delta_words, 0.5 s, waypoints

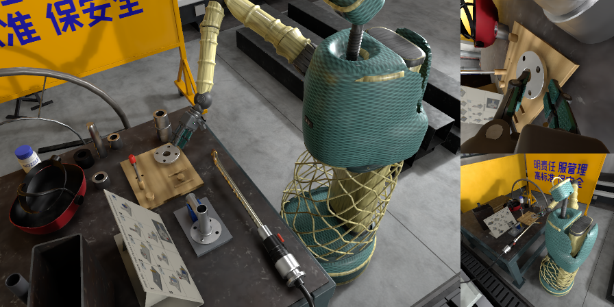R -317 1166 1254, -57 64 -51, 48 77 43, 40. Base. Camera 1226, -4 71 71, 100 6 0

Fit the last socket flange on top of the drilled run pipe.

R left 4 down 6 near 6 ccw 1 B500500500
